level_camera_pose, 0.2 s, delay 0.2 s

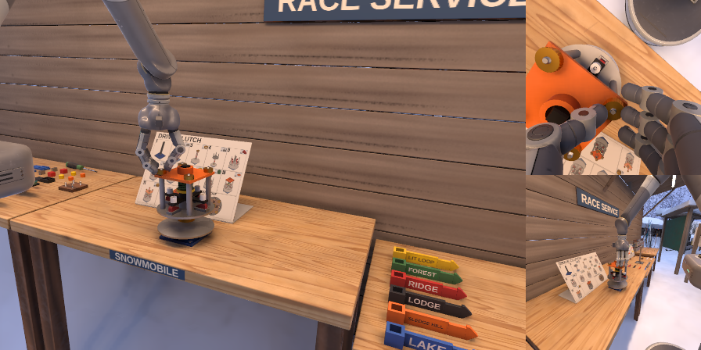R -287 258 993, 0 100 1, -98 0 -22, 15, tips 0 -19 175, 30 18 178, 0 20 178, -30 18 178. Base. Camera 496, 1 27 96, 100 -5 0
R428565498500600501402500478015t500500500i500500500m500500500r500500500 B500500500

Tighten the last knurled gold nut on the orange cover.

R428566499500600500422500562011t500503499i500497499m500498500r500498499
